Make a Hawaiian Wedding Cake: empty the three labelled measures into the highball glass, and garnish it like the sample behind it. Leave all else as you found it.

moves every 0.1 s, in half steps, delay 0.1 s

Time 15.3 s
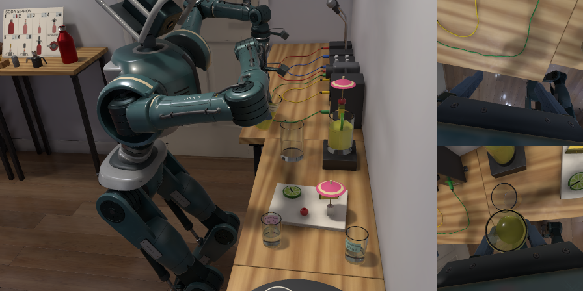C529 R526645554527595516485520403055e507599470 L528645631500600500477500403110e469589678

R508510551
R505506525
R503502510
R501498502
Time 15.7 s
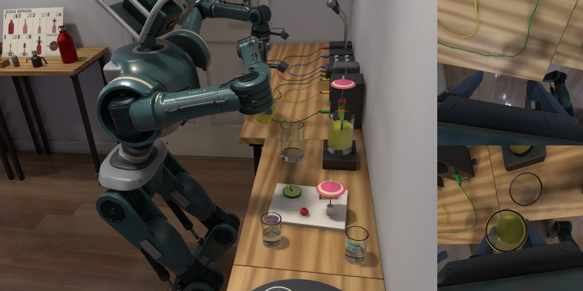C529 R527647566527595516485520403055e510599482 L528645631500600500477500403110e469589678

hold
hold
hold
R504504495509500511500
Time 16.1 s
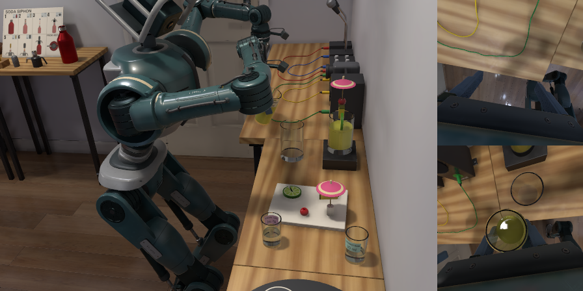C529 R527647567527595516485521403055e510599482 L528645631500600500477500403110e469589678

R507508491518500522500
R513510487524500532500
R516510488527500537500
R513510490529500541500
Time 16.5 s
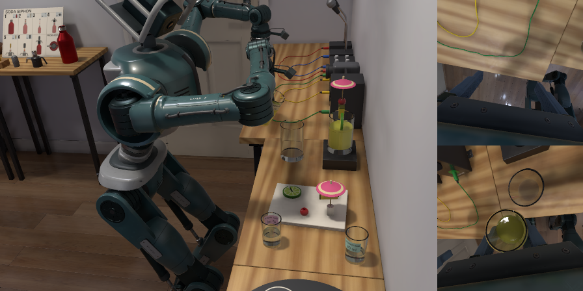C529 R529649565514596526482528406055e510606476 L528645631500600500477500403110e469589678

R508510493528500539500
R503510498527500533500
R502510499523502531500
R498506501520500525500
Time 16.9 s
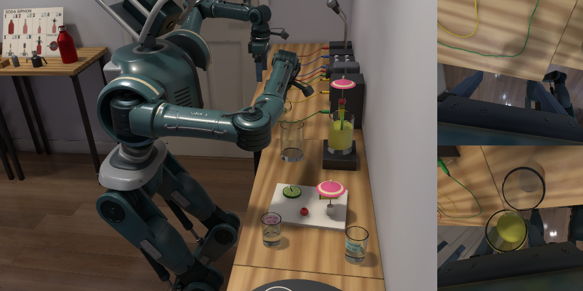C529 R531651564485587547471542414055e508621470 L528645631500600500477500403110e469589678

R497500502515500521500
R497496502513500518500
R497496502512500516500
R498498501511500514500
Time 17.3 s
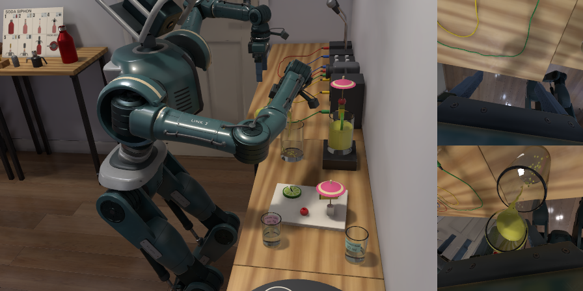C529 R530652564474579556465546418055e507625470 L528645631500600500477500403110e469589678

R498498501511500514500
R497496502512500516500
R497496502512500516500e497512499
R497494502512500516500
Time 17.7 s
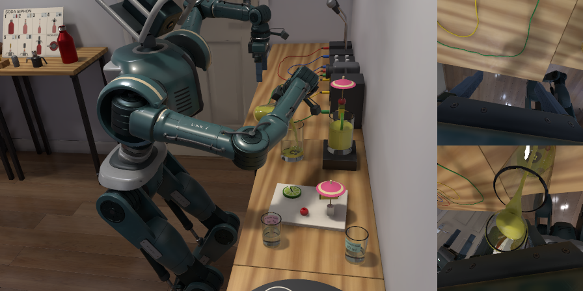C529 R530651564466571562460548422055e506630470 L528645631500600500477500403110e469589678

R498492501513500518500
R498490501513500518500
R497490502514500520500
R497490502514500520500
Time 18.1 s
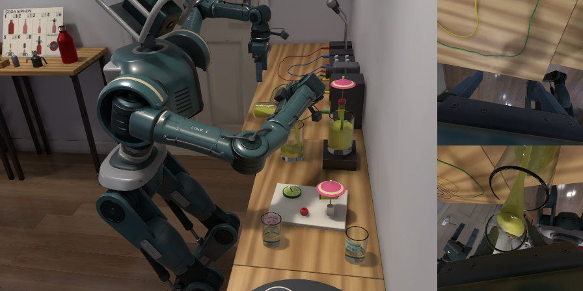C529 R530650565456558568453550427055e505634471 L528645631500600500477500403110e469589678

R498490501514500520500
R502488499514500520500
R503488498515500521500
R503488498517500520500
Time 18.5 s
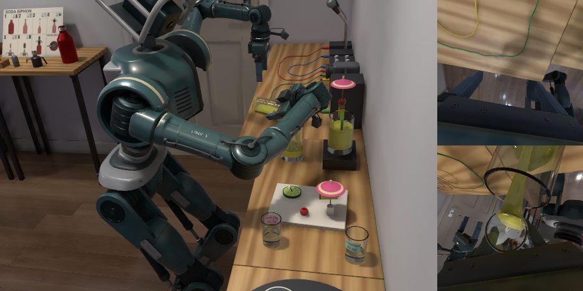C529 R529647565449544574445550432055e504638472 L528645631500600500477500403110e469589678

R503488498517500520500
R502492496510500513500
R501496497503500505500
hold
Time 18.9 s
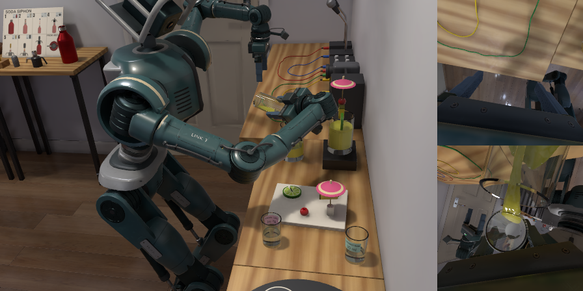C529 R530645564444531577440549437055e503641473 L528645631500600500477500403110e469589678

hold
hold
hold
hold
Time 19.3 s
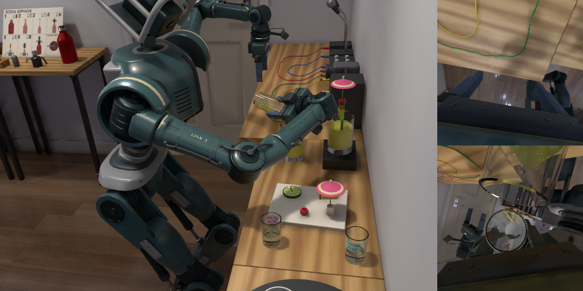C529 R530645564444531577440549437055e503641473 L528645631500600500477500403110e469589678

hold
hold
hold
hold
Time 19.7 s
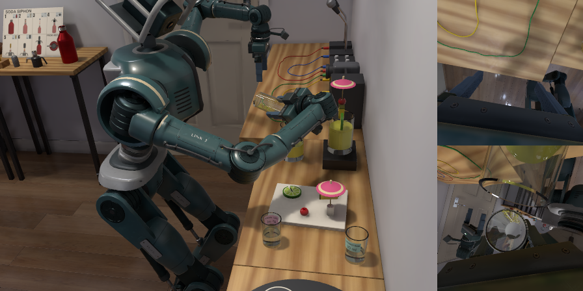C529 R530645564444531577440549437055e503641473 L528645631500600500477500403110e469589678

hold
hold
hold
hold
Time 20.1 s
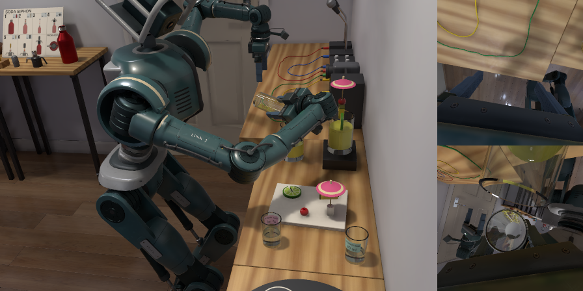C529 R530645564444531577440549437055e503641473 L528645631500600500477500403110e469589678

hold
hold
hold
hold
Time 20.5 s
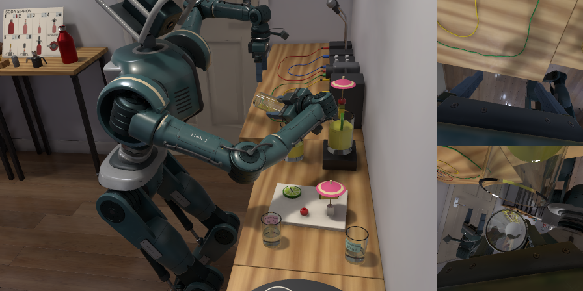C529 R530645564444531577440549437055e503641473 L528645631500600500477500403110e469589678

hold
hold
hold
hold
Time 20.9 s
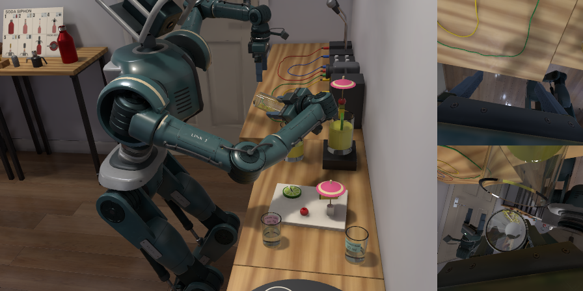C529 R530645564444531577440549437055e503641473 L528645631500600500477500403110e469589678

hold
hold
hold
hold
